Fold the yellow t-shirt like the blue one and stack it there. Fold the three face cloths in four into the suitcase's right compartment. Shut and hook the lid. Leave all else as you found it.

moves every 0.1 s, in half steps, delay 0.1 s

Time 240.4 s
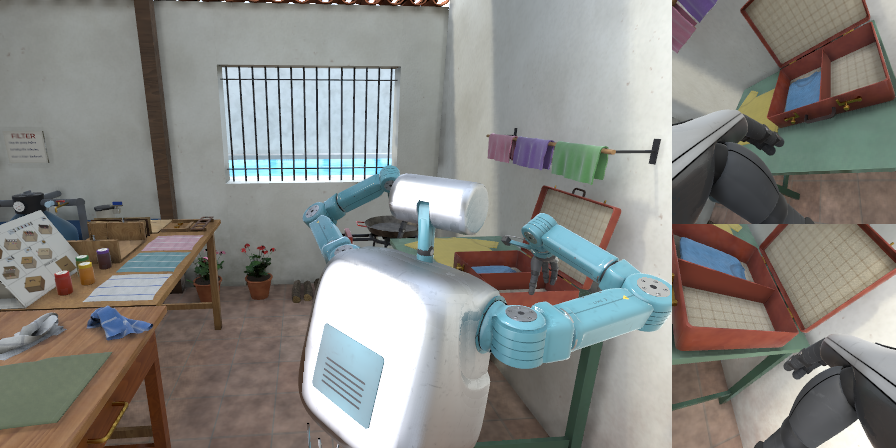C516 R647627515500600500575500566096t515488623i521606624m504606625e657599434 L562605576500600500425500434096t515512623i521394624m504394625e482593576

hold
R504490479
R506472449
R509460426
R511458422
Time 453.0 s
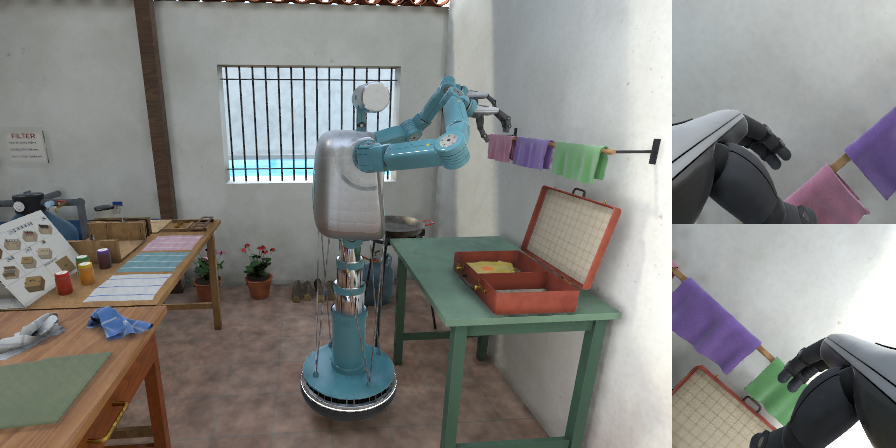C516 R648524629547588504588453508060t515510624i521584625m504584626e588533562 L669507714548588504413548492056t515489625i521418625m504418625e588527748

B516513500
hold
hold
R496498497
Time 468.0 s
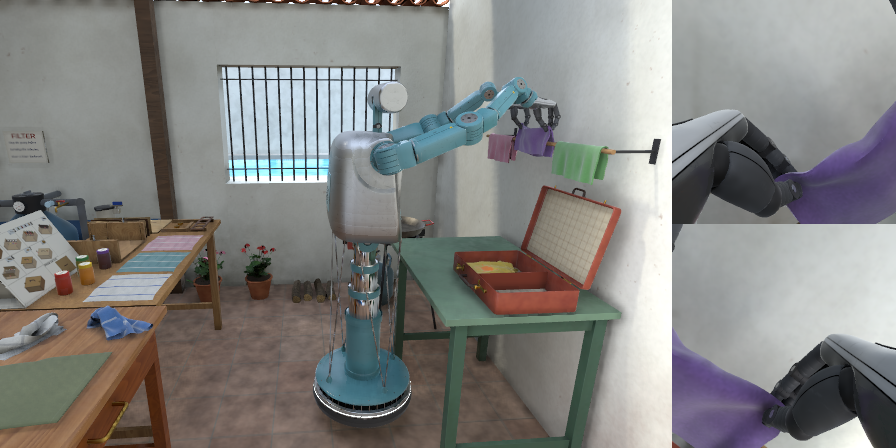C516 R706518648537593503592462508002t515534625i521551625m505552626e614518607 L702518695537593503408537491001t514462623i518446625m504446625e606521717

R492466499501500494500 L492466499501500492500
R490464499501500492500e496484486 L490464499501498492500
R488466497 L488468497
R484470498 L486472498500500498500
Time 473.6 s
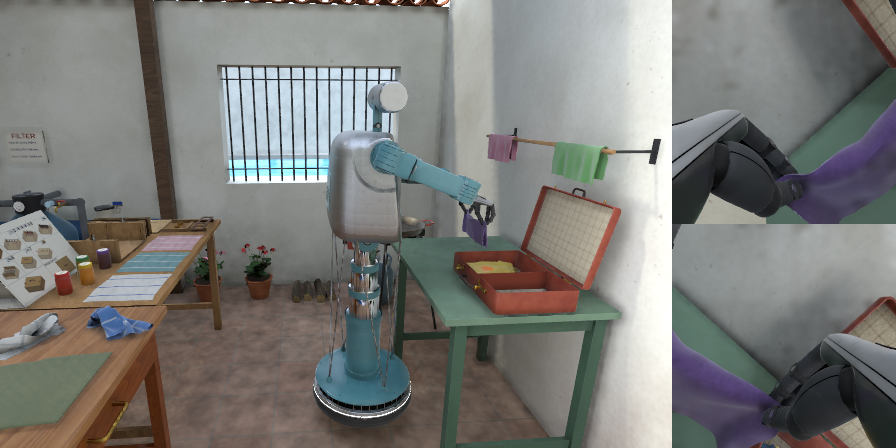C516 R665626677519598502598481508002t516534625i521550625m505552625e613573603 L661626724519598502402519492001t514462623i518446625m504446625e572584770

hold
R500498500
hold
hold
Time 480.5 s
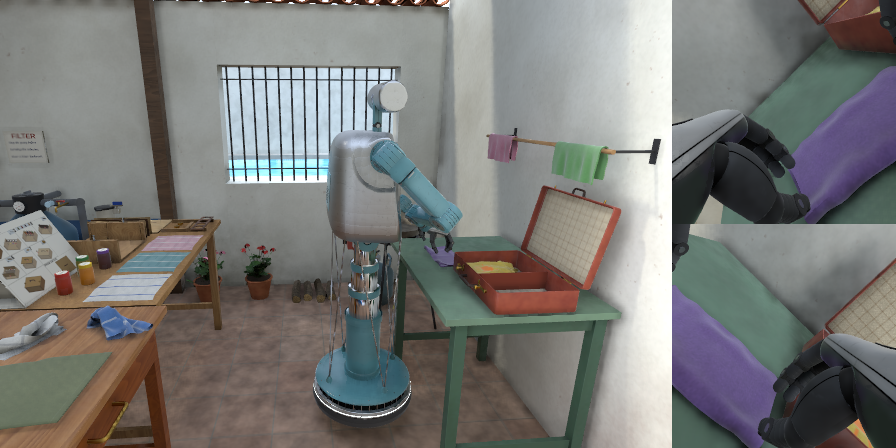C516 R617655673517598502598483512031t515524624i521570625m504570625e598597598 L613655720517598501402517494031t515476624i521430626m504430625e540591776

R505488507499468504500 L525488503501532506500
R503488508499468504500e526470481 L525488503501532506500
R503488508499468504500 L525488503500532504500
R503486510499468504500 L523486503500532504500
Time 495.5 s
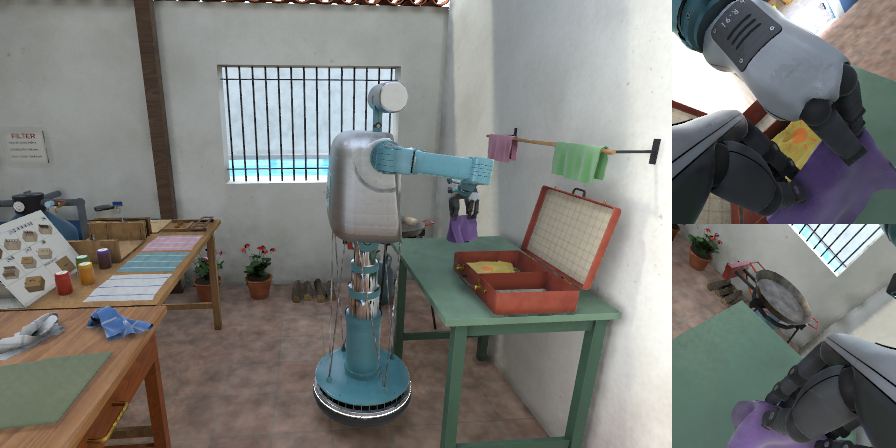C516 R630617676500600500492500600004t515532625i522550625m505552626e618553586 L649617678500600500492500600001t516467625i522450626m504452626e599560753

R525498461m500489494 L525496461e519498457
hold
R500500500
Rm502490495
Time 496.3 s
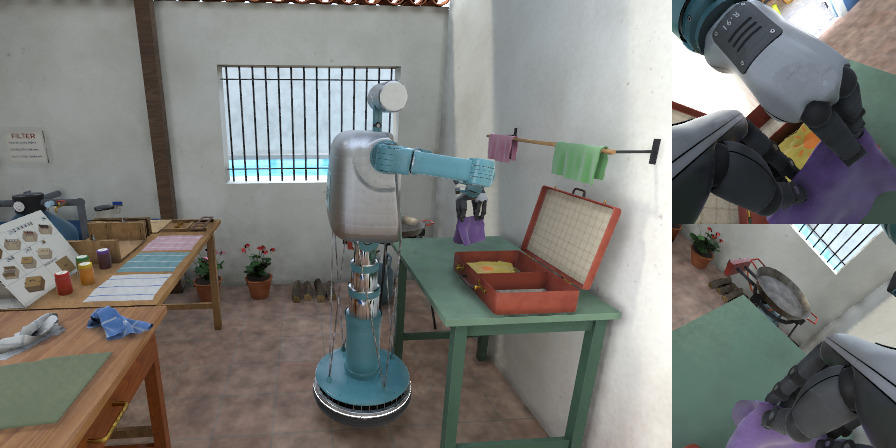C516 R634617669500600500492500600003t515532625i522550625m505552626e616553579 L653617671500600500491500600001t516467625i522450626m504452626e603559744

hold
hold
L500500500
hold
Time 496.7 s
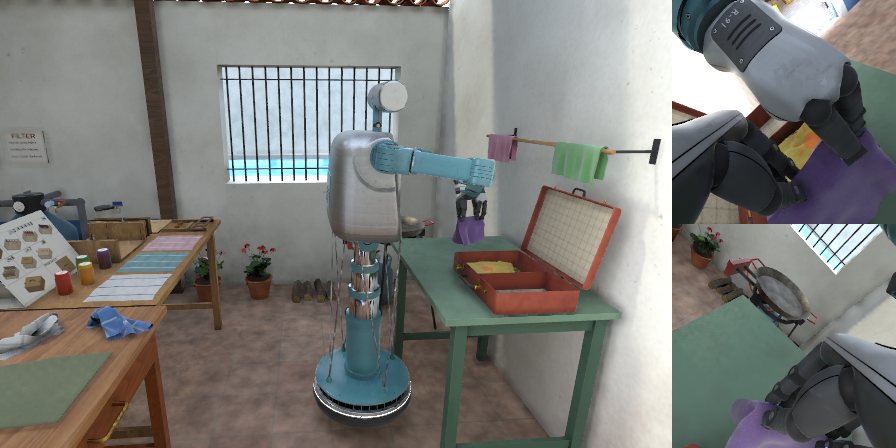C516 R634617669500600500492500600003t515532625i522550625m505552626e616553579 L653617671500600500491500600001t516467625i522450626m504452626e603560743

hold
B500497500
B500489500
B500479500
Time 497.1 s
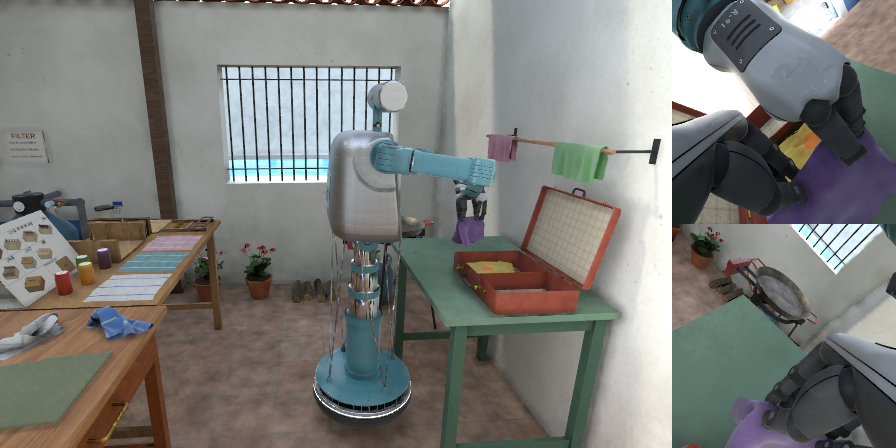C516 R634617668500600500492500600003t515532625i522550625m505552626e616553579 L653617670500600500491500600001t516467625i522450626m504452626e603560743

L501500494500500500500 B499469501
B499461501
L500500498 B500454500
B500447500
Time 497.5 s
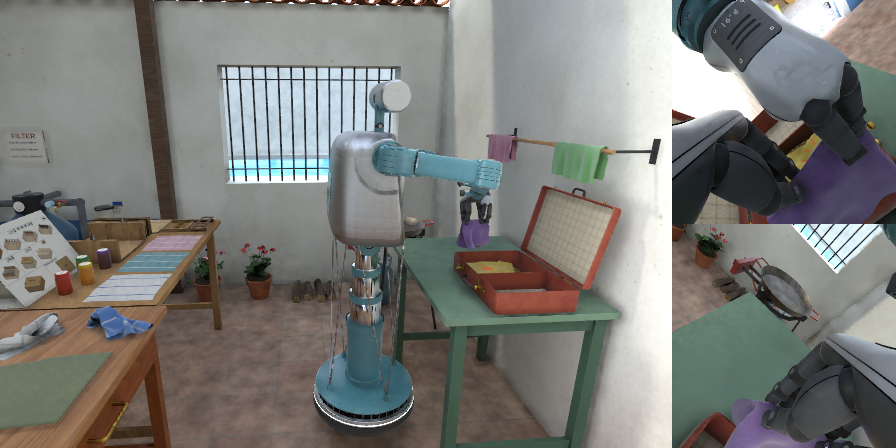C516 R635617654500600500492500600003t515532625i522550625m505552626e617553566 L654617655500600500491500600001t516467625i522450626m504452626e604560731

R502502498 B499442501
B499438501
B499434501
B499432501
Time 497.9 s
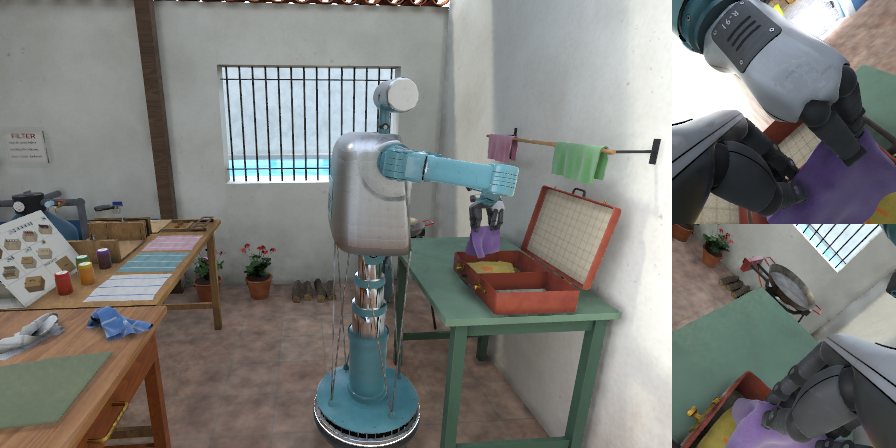C516 R637617628500600500491500600003t515532625i522550625m505552626e619553541 L656617629500600500491500600001t516467625i522450626m504452626e605560706

B500432501
B500433501
B499435501
B499439501
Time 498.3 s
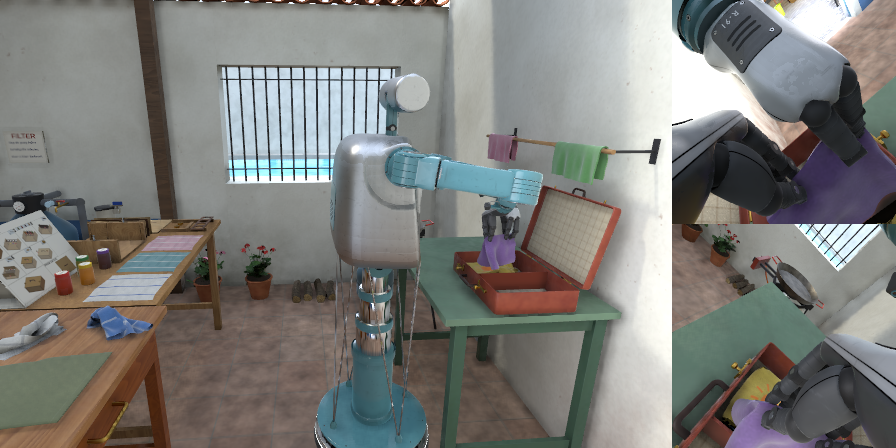C516 R640617598500600500491500600003t515532625i522550625m505552626e622553512 L659617600500600500491500600001t516467625i522450626m504452626e608560676

B499444501
B499449501
B500456500
B500464500
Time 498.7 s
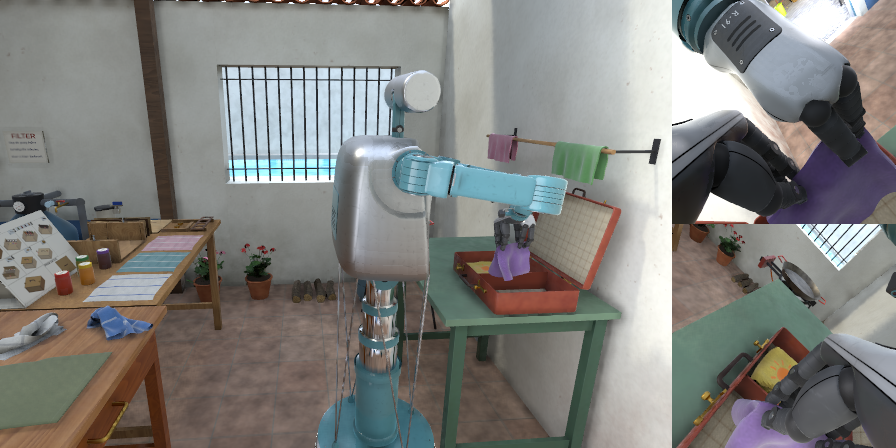C516 R641617574500600500491500600003t515532625i522550625m505552626e624553487 L660617576500600500490500600001t516467625i522450626m504452626e609560651

B500473500
B500481500
B500491500
hold
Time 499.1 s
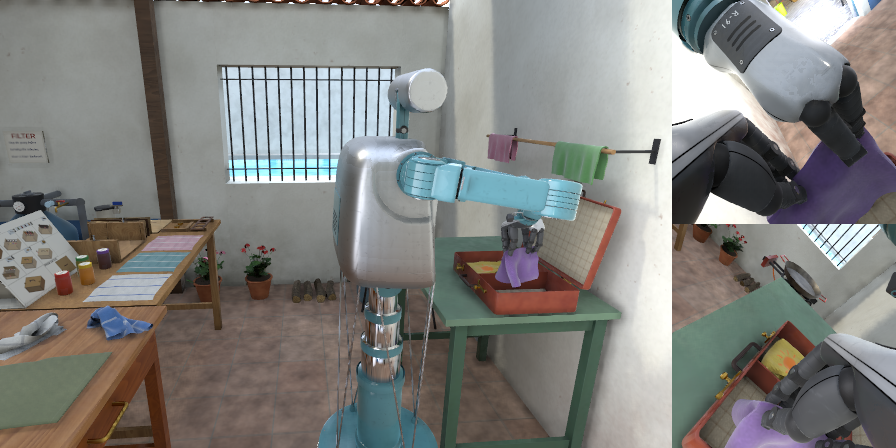C516 R642617563500600500491500600003t515532625i522550625m505552626e625553474 L661617565500600500490500600001t516467625i522450626m504452626e610560638

hold
B500500500
hold
hold
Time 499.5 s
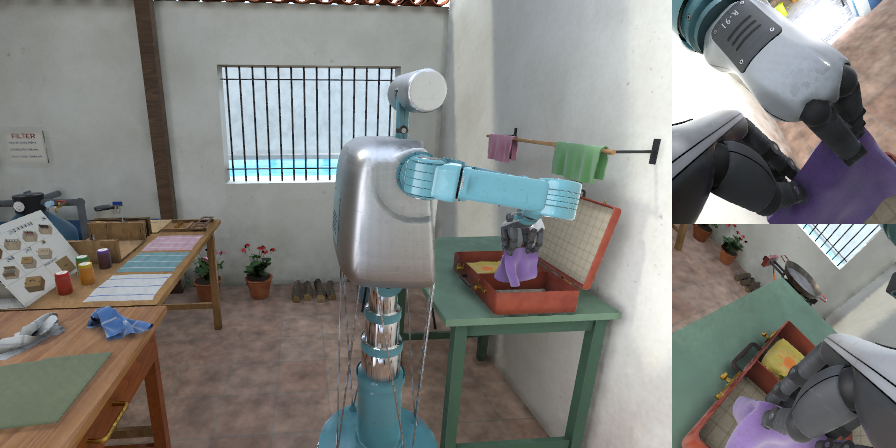C516 R642617563500600500491500600003t515532625i522550625m505552626e625553473 L661617565500600500490500600001t516467625i522450626m504452626e610560638

hold
hold
hold
hold
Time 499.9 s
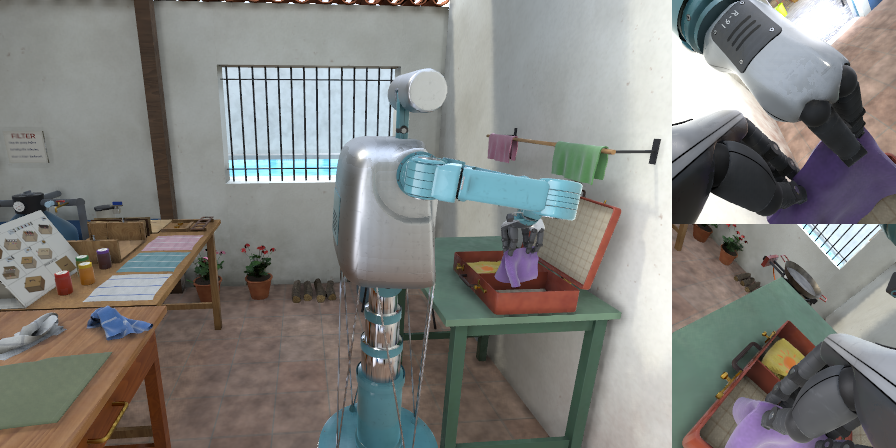C516 R642617563500600500491500600003t515532625i522550625m505552626e625553473 L661617565500600500490500600001t516467625i522450626m504452626e610560637

hold
hold
hold
hold
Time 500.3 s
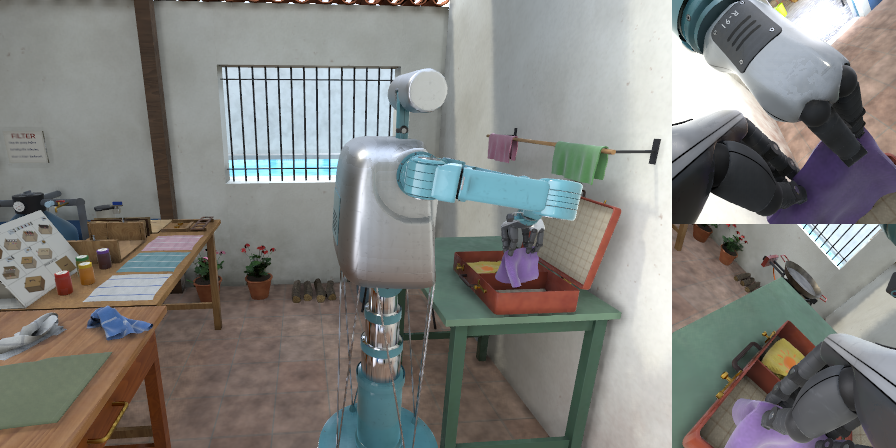C516 R642617563500600500491500600003t515532625i522550625m505552626e625553473 L661617565500600500490500600001t516467625i522450626m504452626e610560637

hold
hold
hold
hold
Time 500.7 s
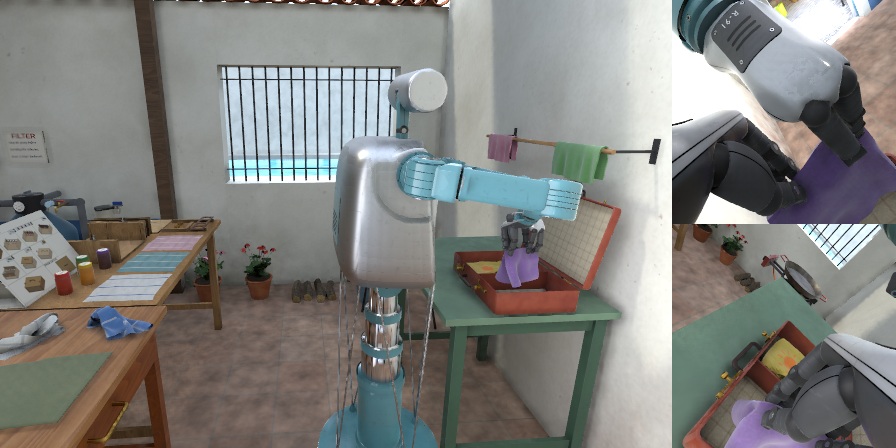C516 R642617563500600500491500600003t515532625i522550625m505552626e625553473 L661617565500600500490500600001t516467625i522450626m504452626e610560637

hold
hold
hold
hold
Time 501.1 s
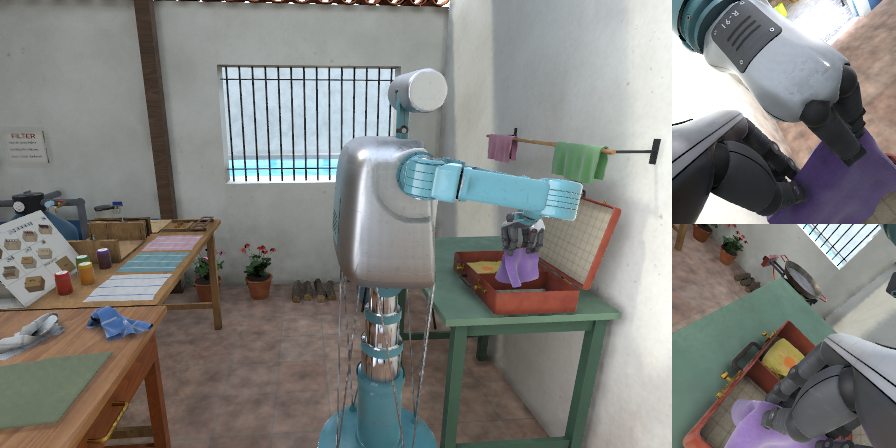C516 R642617563500600500491500600003t515532625i522550625m505552626e625553473 L661617565500600500490500600001t516467625i522450626m504452626e610560637

hold
hold
hold
hold
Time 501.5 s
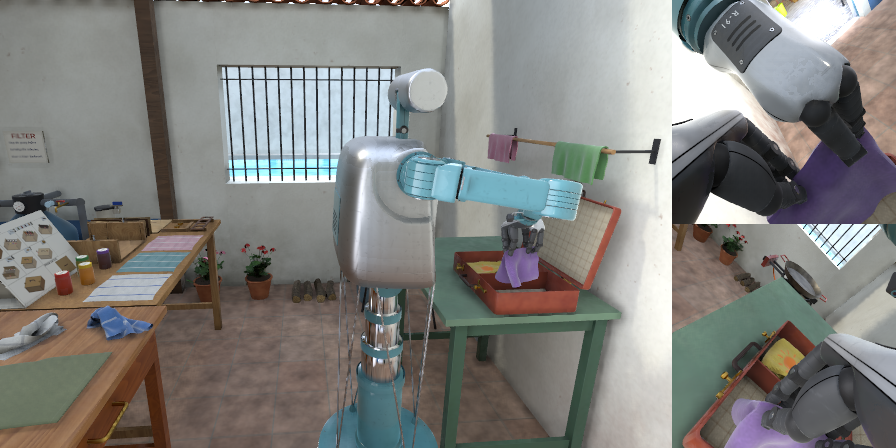C516 R642617563500600500491500600003t515532625i522550625m505552626e625553473 L661617565500600500490500600001t516467625i522450626m504452626e610560637

hold
hold
hold
hold
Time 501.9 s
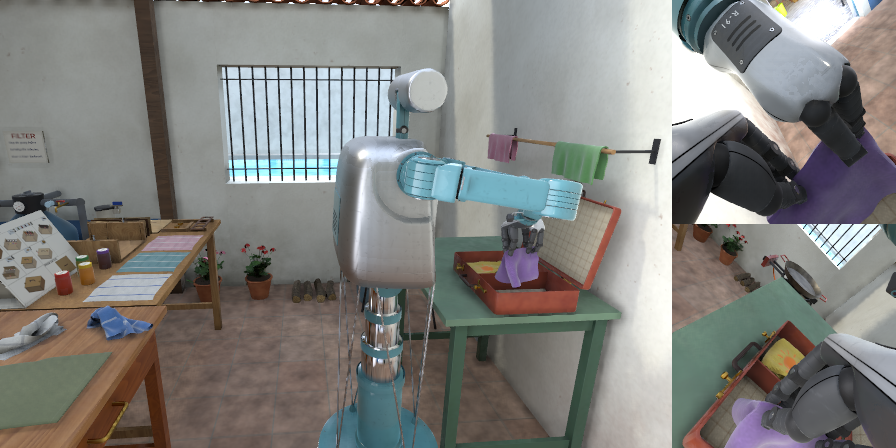C516 R642617563500600500491500600003t515532625i522550625m505552626e625553473 L661617565500600500490500600001t516467625i522450626m504452626e610560637

hold
hold
hold
R506502483 L506502483
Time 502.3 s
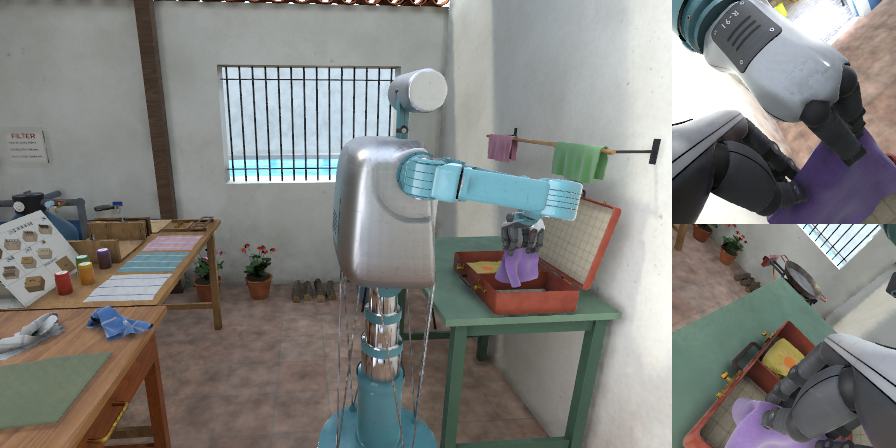C516 R642617563500600500491500600003t515532625i522550625m505552626e625553473 L661617565500600500490500600001t516467625i522450626m504452626e610560637

R514504468 L512504466
R517506460 L515506456500502500500
R517506460500502500500 L517506458
R515506462 L515506460
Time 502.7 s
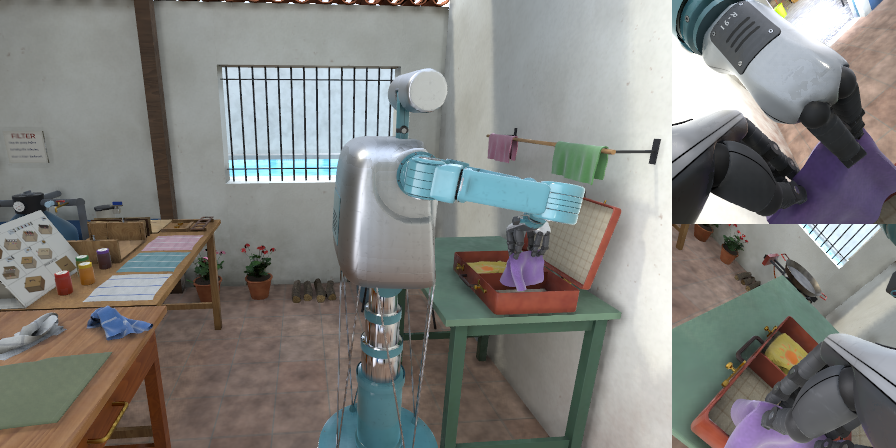C516 R645618556500600500491500600003t515532625i522550625m505552626e624554469 L664618558500600500491500600001t516467625i522450626m504452626e612560631

R515506462 L515508462
R514518466 L512518466
R510530470 L508530471
R509536475 L509536475
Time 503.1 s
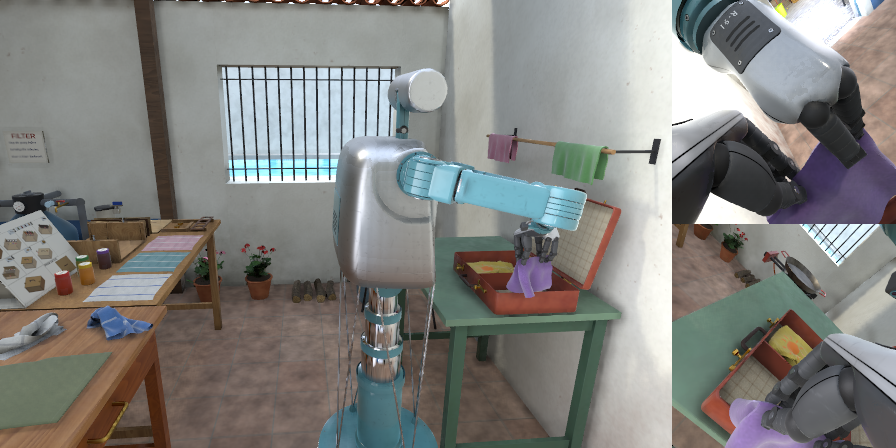C516 R648621549500600500492500600003t515532625i522550625m505552626e622556463 L666621550500600500491500600001t516467625i522450626m504452626e614562622

R507534477e495512493 L509534477
R504534485 L504536485
R503534494 L501536494
R500536500 L500534500
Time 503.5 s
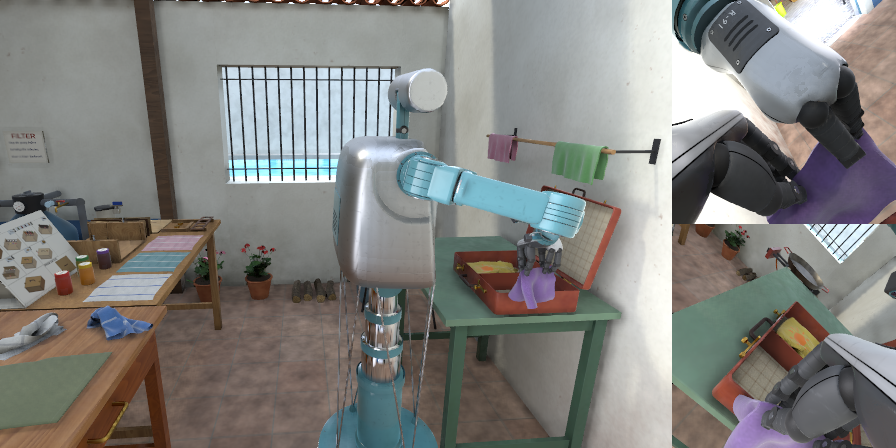C516 R649628545500600500492500600003t515532625i522550625m505552626e620559462 L668628546500600500491500600001t516467625i522450626m504452626e614566614

R500534500 L500534500
R500536500 L500534500
R500534502 L500536502
R497530512 L499530510
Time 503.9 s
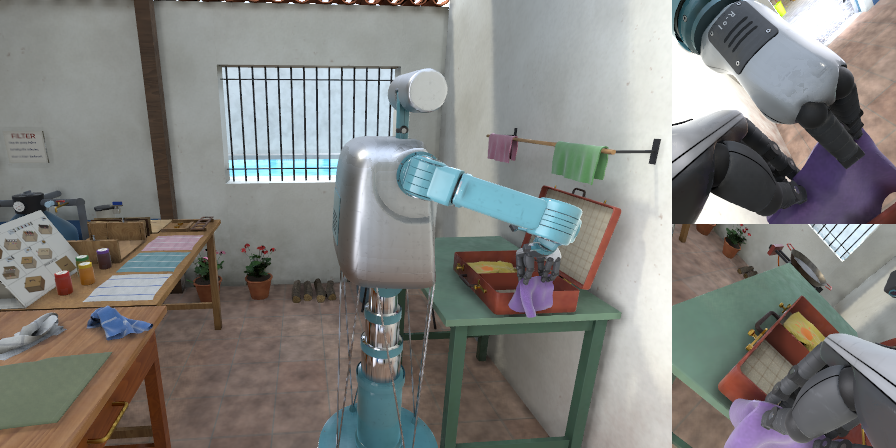C516 R649636545500600500492500600003t515532625i522550625m505552626e620564463 L668636547500600500491500600001t516467625i522450626m504452626e612570611

R496526521 L498526520
R497524525 L499522526
R497522529 L497522529
R496516535e508504533 L496518535e497502527
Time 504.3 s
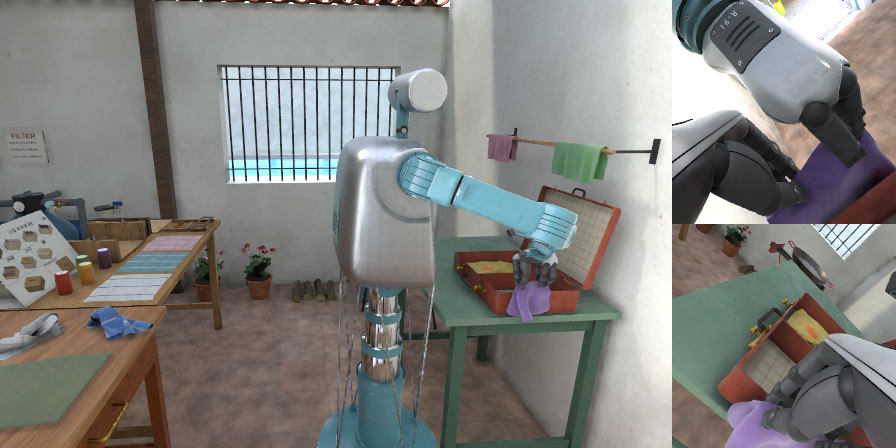C516 R649641549500600500492500600003t515532625i522550625m505552626e620568467 L667641551500600500491500600001t516467625i522450626m504452626e611573611

R495512541 L495512543
R496508547 L496508547
R494508547 L494510547
R495510543 L495510543
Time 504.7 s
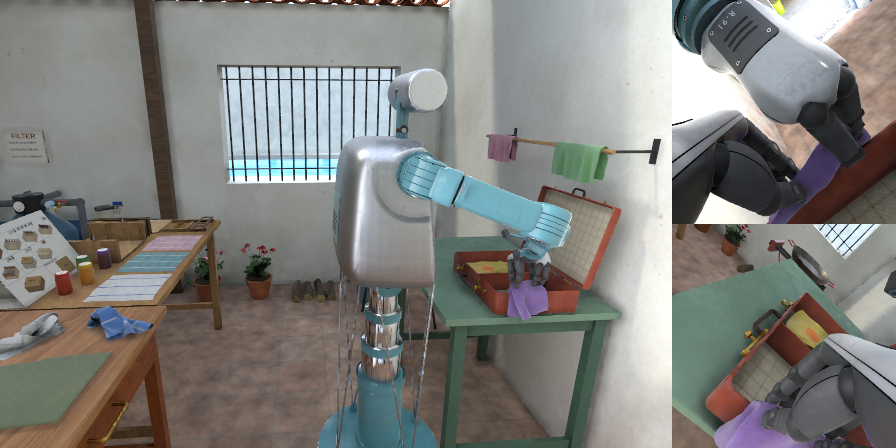C516 R648644558500600500492500600003t515532625i522550625m505552626e622569475 L667644559500600500491500600001t516467625i522450626m504452626e610574618

R496512537 L497512539
R496514537 L496514535
R496516535 L496514535
R496516535 L496514537
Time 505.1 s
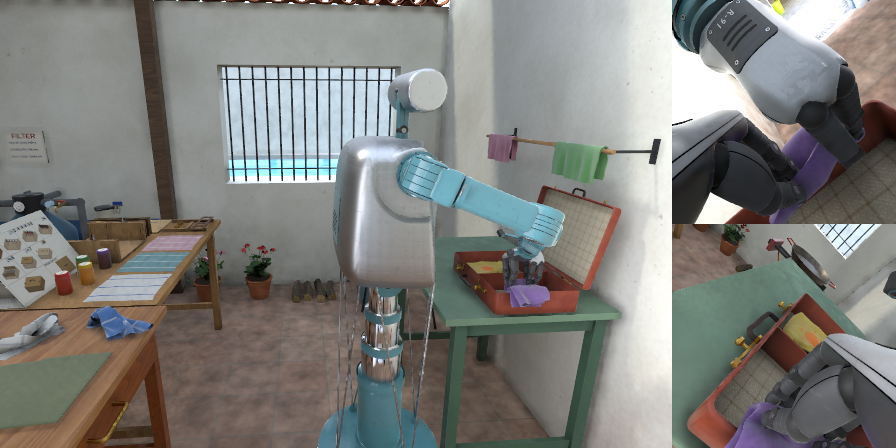C516 R647646566500600500492500600003t515532625i522550626m505552626e622571483 L666647568500600500491500600001t516467625i522450626m504452626e609575624

R496516535 L496516535
R496518531 L496518531
R497520527 L497522529
R497522525 L499524526
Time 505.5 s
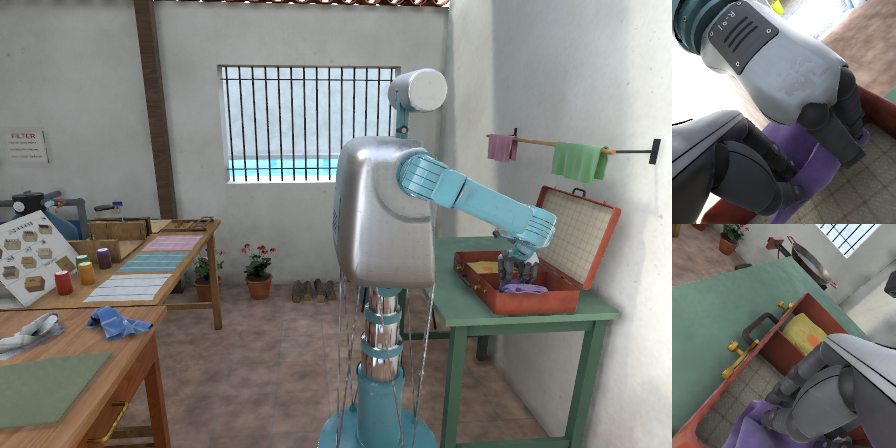C516 R647650573500600500492500600003t515532625i522550626m505552626e621574490 L665650575500600500491500600001t516467625i522450626m504452626e607577628

R497524527 L497524525
R497524527 L497524525
R497522525 L497522525
R500514514 L498512514
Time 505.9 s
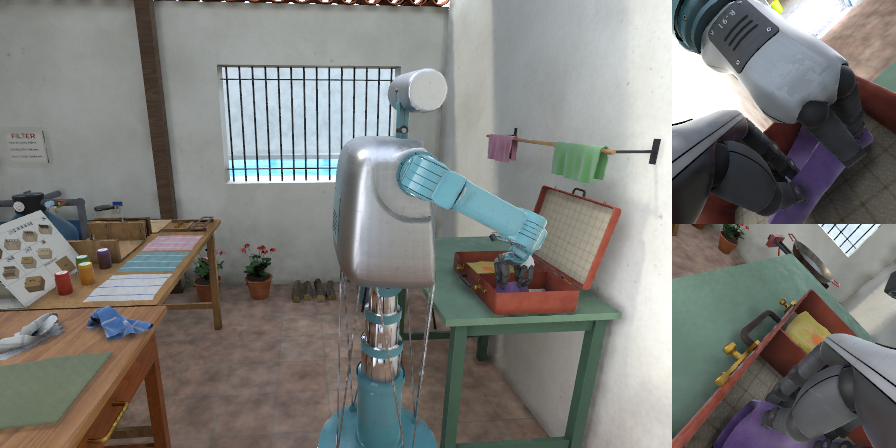C516 R646655578500600500492500600003t515532625i522550626m505552626e619578497 L665655580500600500491500600001t516467625i522450626m504452626e605580629

hold
R500500500 L500500500
hold
hold
R500504504 L500504502
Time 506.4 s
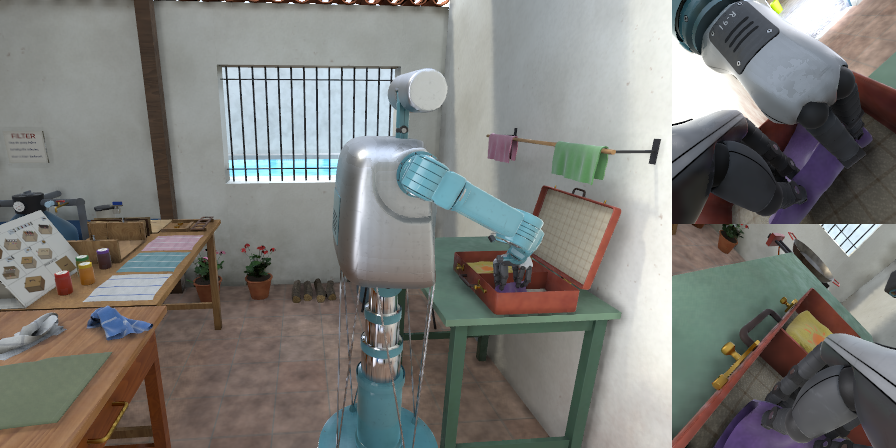C516 R646656580500600500492500600003t515532625i522550626m505552626e619579500 L665656581500600500491500600001t516467625i522450626m504452626e605581629

R501506506 L501508506
R499508508 L499510508
R499508506 L499508508500502500500
R499510506 L499508508
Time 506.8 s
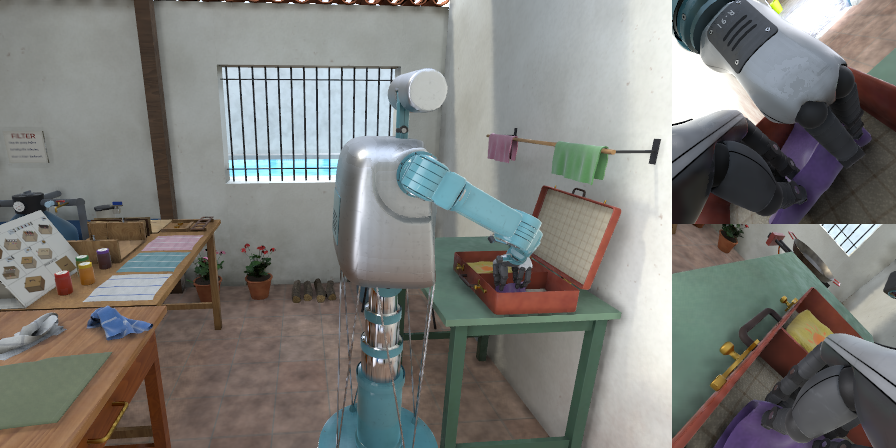C516 R646657581500600500492500600003t515532625i522550626m505552626e618580501 L665658582500600500491500600001t516467625i522450626m504452626e605581628

R499508508 L501508506
R499508508 L499510508
R499508506 L499510508
R499510506 L499508508
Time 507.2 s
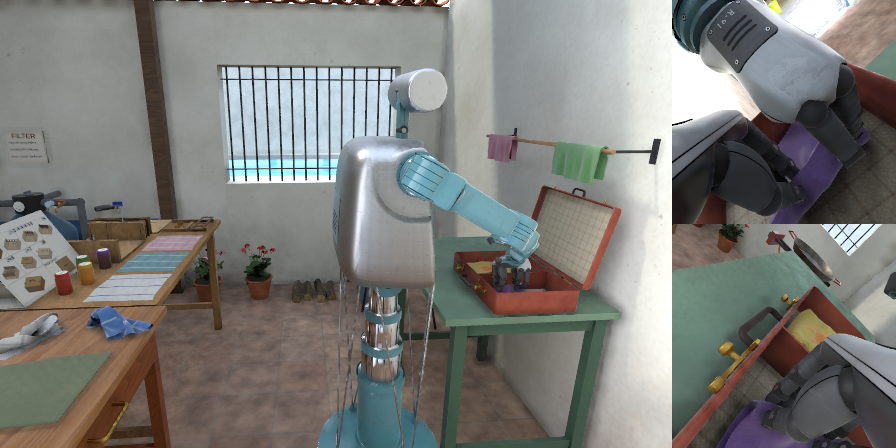C516 R646659582500600500492500600003t515532625i522550626m505552626e617581504 L665659584500600500492500600001t516467625i522450626m504452626e605582627

R499508508 L499508506
R499508508 L499510506
R499508508 L499510506
R499510508500500498500 L501508508502500502500
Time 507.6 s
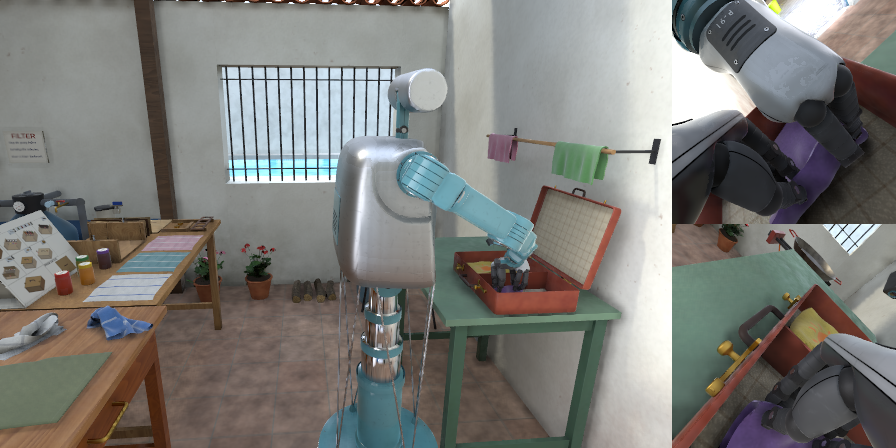C516 R646661584500600500492500600003t515532625i522550626m505552626e615582506 L664661585500600500492500600001t516467625i522450626m504452626e604583626

R501510508 L501508508
R501510506 L499508508
R499508508 L497510508
R499508508 L499508508
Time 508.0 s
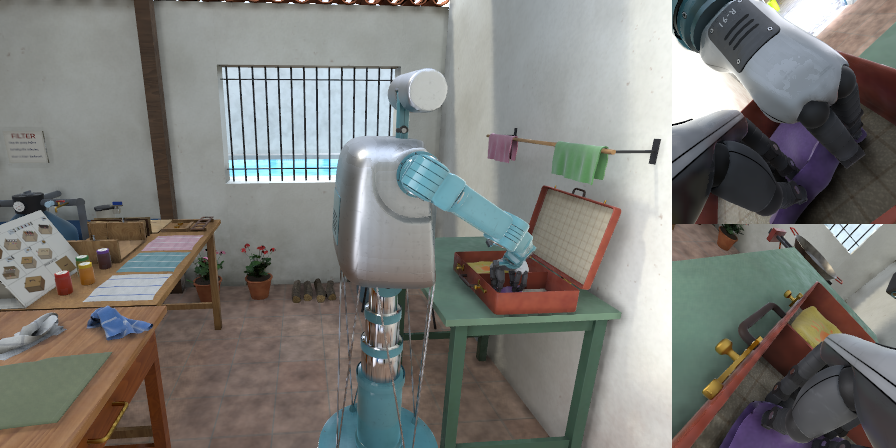C516 R646663585501600500492500600003t515532625i522550626m505552626e614583510 L664663587499600501492499600001t516467625i522450626m504452626e605583624

R499508508 L501508508
R499510508 L501508508
R499510508 L499510510
R499506506
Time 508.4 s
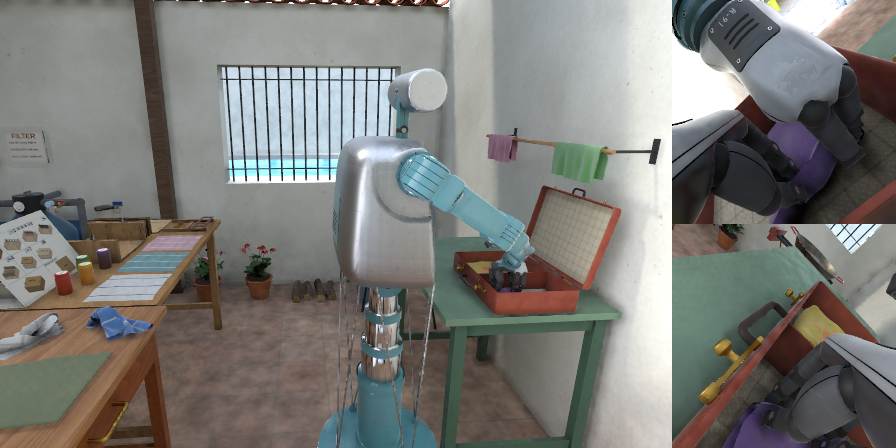C516 R646665587500600500492500600003t515532625i522550626m505552626e612584513 L664665589499600500492500600001t516467625i522450626m504452626e605583622

R500504504 L500504504
hold
hold
hold
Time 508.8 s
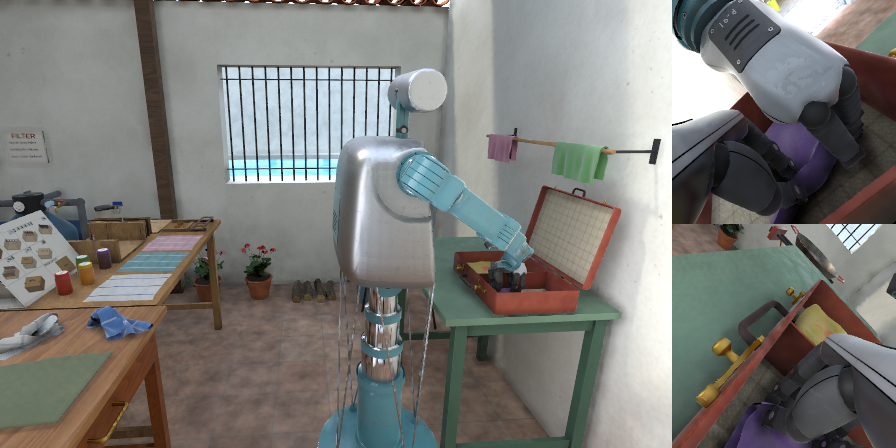C516 R646666588501600500492500600003t515532625i522550626m505552626e611585515 L664666589499600500492500600001t516467625i522450626m504452626e605583621

R500500502t503528489i497483492m500492495 L500500504t502471488i497517492m501507495
R500498502t501514495i499497497m500502498 L500498504t500486495i499501499m500496498
R499496504t500500499i499511501m500511500 L499498504t499501498i499489500m500491498
Rt500495500i499514501m500513500 L499498504t499506499i499485500m499487500
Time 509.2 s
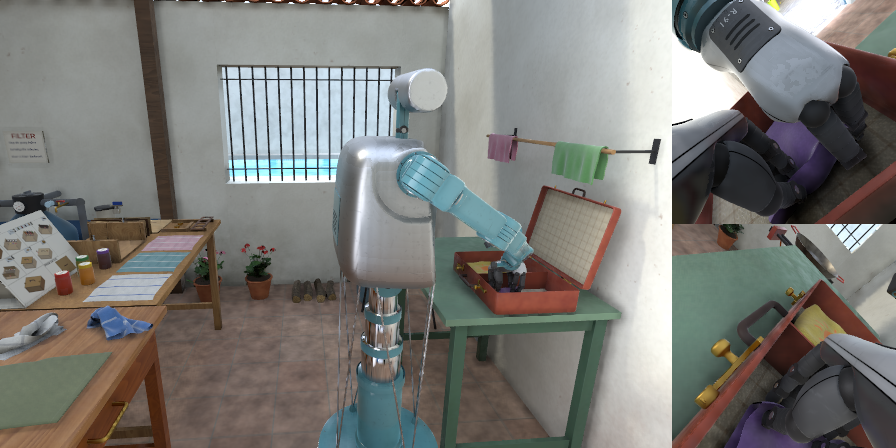C516 R646665588501600500492500600006t515533624i522553626m504555625e611585515 L664665590499600501492499600003t516466625i522447626m505448625e605583621

R500496504t500493500i499515499m500511499 L500498502t499509500i499485499m499485501
Rt500494500i499508498 L500496502t500506501i499488499
R500496502t500498500i500502499m500502500 L500496502t500502500m500496500
R500496502m500499501 L500496504i500498500
